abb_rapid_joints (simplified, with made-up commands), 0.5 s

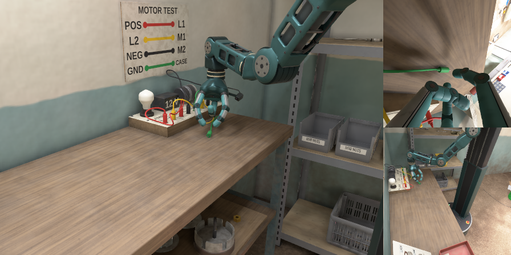R joints 44 30 72 0 -102 -138, 404 -230 38, -4 64 -76, -5 76 64, 32, tips 0 30 106, 19 11 152, -19 11 152. Torso joints 735. Base. Camera 204 674 359, 26 -90 -34, -96 -28 1
MoveAbsJ [44.5,29.8,72.0,0.1,-101.9,-138.3], v10, fine, tool0;
g_MoveTo 32.2;
Set_thumb [0.0,29.8,106.3];
Set_index [18.8,10.9,152.0];
Set_middle [-18.7,10.8,152.4];
Set_torso [735.3];
Set_base [0.0,0.0,0.0];

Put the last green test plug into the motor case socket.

MoveAbsJ [44.5,29.9,65.7,0.1,-95.7,-139.3], v60, fine, tool0;
g_MoveTo 32.4;
Set_thumb [0.0,29.7,106.0];
Set_index [18.6,11.2,151.2];
Set_middle [-19.2,11.3,152.5];
